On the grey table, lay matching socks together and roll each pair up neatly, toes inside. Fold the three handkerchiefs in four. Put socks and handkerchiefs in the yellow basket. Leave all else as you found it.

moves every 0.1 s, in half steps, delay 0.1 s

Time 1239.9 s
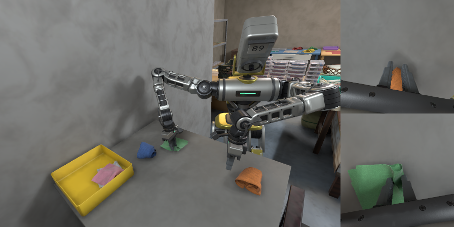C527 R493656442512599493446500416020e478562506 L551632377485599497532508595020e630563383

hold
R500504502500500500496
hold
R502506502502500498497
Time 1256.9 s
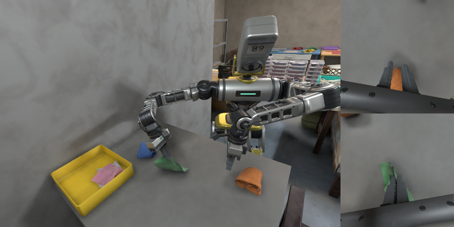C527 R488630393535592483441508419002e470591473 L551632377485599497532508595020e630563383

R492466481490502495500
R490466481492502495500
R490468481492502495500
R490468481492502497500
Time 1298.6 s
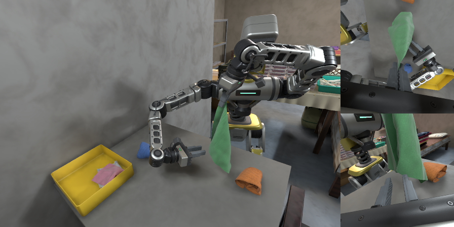C527 R528624397593517533534500406024e476593448 L546571399475594524430500428002e629535397

L508500499518506518500e530540461
L510500497520506518500e528548459
L508500497521508516500e525546466
L508500497518508518500
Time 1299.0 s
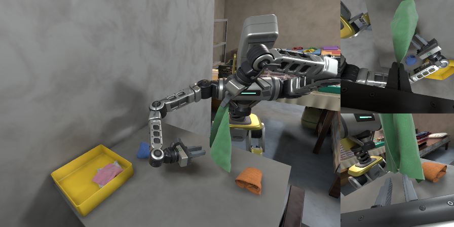C527 R528624397593517533534501406024e476593448 L548571398465585539427501432002e635542390

L508500499518508518500
L508500499520506518500e521546474
L506500499521508516500e514554475
L506500499521508514500
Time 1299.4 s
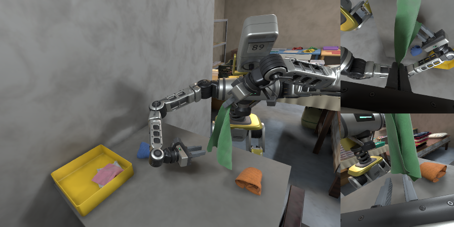C527 R528624397593517533534500406024e476593448 L549571398457574552423500436002e640551384

L506500499521508514500e506552482
L506500501521508514500e504560484
L506502499521510514500
L506500499521510516500e499554490
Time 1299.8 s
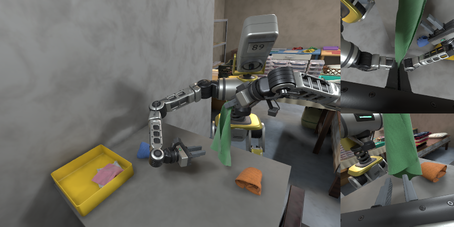C527 R528624397593517533534501406024e476593448 L551571398453560565419501441002e641563380

L506500501521508516500
L506500501521508514500e500550496
L504500500515506510500
L502500500510504505500
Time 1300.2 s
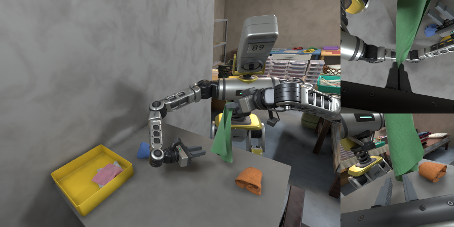C527 R528624397593517533534501406024e476593448 L552571398452545575416500446002e641574378

hold
L500500500502502502500
hold
L500500500500500500500
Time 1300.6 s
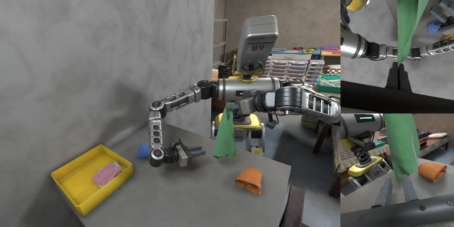C527 R528624397593517533534500406024e476594448 L552571398452541578415500448002e641576378

hold
hold
hold
hold
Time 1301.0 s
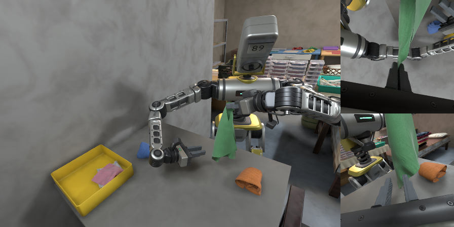C527 R528624397593517533534500406024e476594448 L552571398452541578415500448002e641576378

hold
hold
hold
hold
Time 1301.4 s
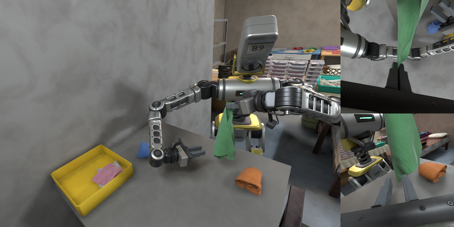C527 R528624397593517533534501406024e476594448 L552571398452541578415500448002e641576378

hold
hold
hold
hold
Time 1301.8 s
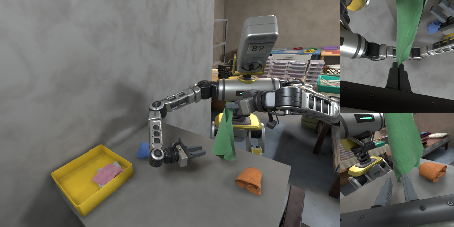C527 R528624397593517533534500406024e476594448 L552571398452541578415500448002e641576378

hold
hold
hold
hold
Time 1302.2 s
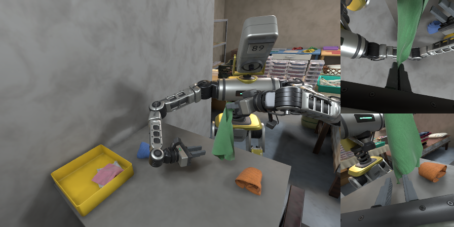C527 R528624397593517533534500406024e476594448 L552571398452541578415500447002e641576378

hold
hold
hold
hold
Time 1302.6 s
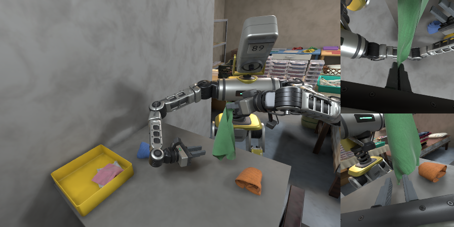C527 R528624397593517533534500406024e476594448 L552571398452541578415500448002e641576378

L500500500496500498500
L500500500492498495500
L500500500487496491500
L500500500481494486500
L500500502476494484500
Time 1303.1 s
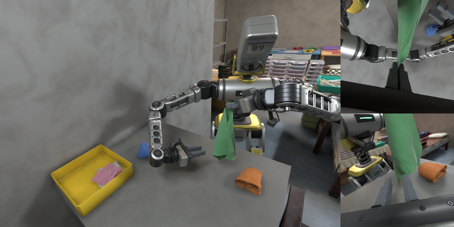C527 R528624397593517533534500406024e476594448 L552571398452545576415500447002e641574379

L500500502476494484500
L500500502476494482500
L498500500478494482500
L498500500477494484500
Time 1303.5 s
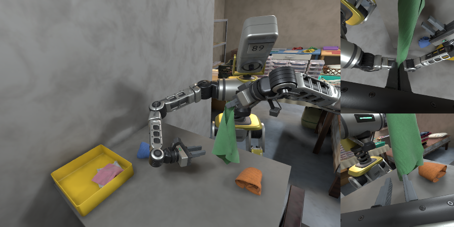C527 R528624397593517533534501406024e476594448 L552571398456565563418501442002e640565380

L500500500477494484500
L500500502476494484500
L498500502476494484500
L498500502477494484500
